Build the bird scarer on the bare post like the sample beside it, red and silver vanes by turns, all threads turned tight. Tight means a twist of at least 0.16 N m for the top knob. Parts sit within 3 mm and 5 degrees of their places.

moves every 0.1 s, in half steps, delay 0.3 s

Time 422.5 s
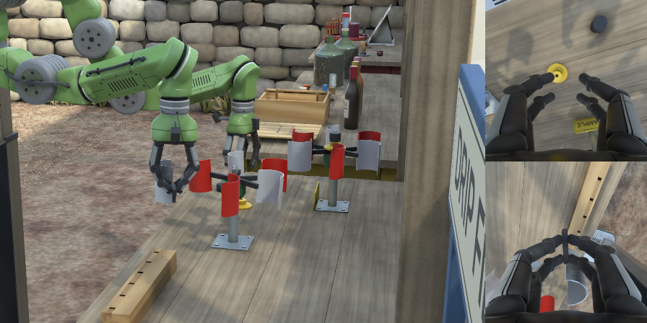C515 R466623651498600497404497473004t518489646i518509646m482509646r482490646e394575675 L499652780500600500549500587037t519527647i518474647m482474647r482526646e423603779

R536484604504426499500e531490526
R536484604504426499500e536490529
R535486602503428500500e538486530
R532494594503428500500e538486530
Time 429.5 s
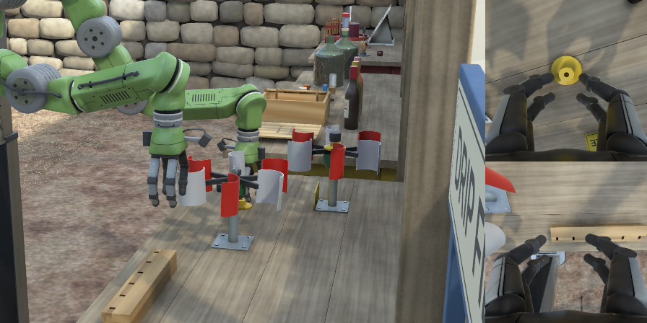C515 R461632653500600500481500402060t518462647i518538647m482538647r482462647e388580676 L503671771500600500550500587036t519526647i518474647m482474647r482526646e426603776

Lt500494500i500505500m500505500r500496500
L499502501t500497500m500505500r500496500
R499500501 Lt500499499i500506500m500505500r500496500
Lm500505500r500496500
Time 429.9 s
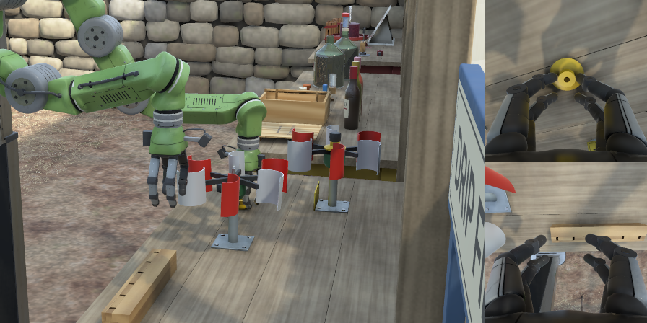C515 R461632653500600500481500402060t518462647i518538647m482538647r482462647e388580676 L503674771500600500550500587026t519520647i518479647m482480647r482521646e427603776

Lm500505500r500496500
Li500506499m500505500r500496500
Li500506499m500505500r500496500
Lt500499500m500505500r500496501
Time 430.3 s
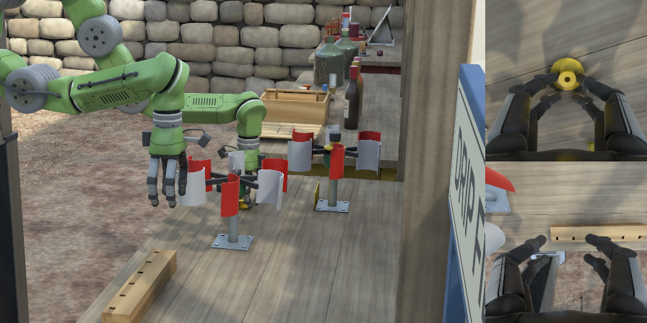C515 R461632653500600500481500402060t518462647i518538647m482538647r482462647e388580676 L503674771499600500550500587025t519521647i518480647m482486647r482516646e427602776

Lm500505500r500496501
Li500506500m500505500r500495500
Lm500504500r500494500
Li500506500r500494500
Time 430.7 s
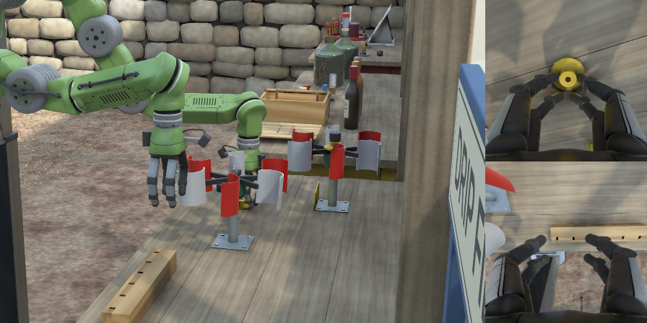C515 R461632653500600500481500402060t518462647i518538647m482538647r482462647e388580676 L503674771499600500550500587025t519522647i518481647m482492647r482512647e427602776

Li500507499
L497500503i500507499r500496499
L497482503i500507499
L499458501t500496499i500502499m500503499r500496498
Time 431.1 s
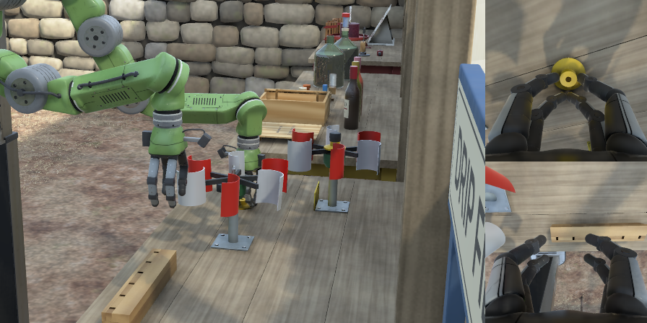C515 R461632653500600500481500402060t518462647i518538647m482538647r482462647e388580676 L503674771499600500550500587024t519523648i518482648m482494647r482507648e427602776

L500428500t500489496i500511495m500512494r500487494
L497408500t500483494i500520491m500521489r500479489
L497394500t500480492i500527487m500526485r500473485
L497392497m500526485r500474485
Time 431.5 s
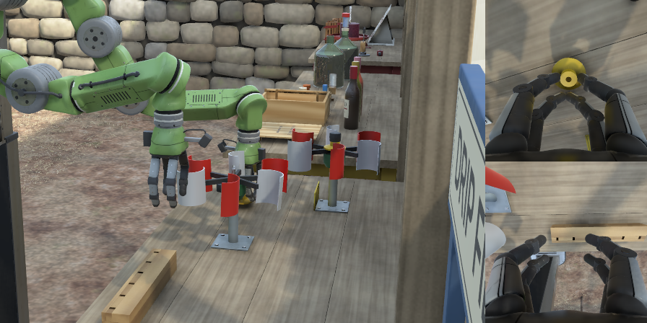C515 R461632654500600500481500402060t518462647i518538647m482538647r482462647e388580676 L503666771500600500550500587021t519522647i518484647m482494647r482506647e426603776

L499392493499496501500
L497396486500492503500
L499414476500488503500
L498432469500486500500
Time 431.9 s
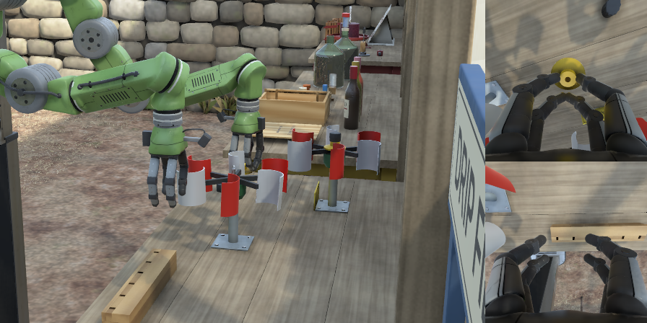C515 R461632653500600500481500402060t518462647i518538647m482538647r482462647e388580676 L503643771501600500549500587019t519520647i518485647m482495647r482505647e428601776

L496444467500486500500
L492444449499478501500
L490442426499466501500
L490454409500458500500
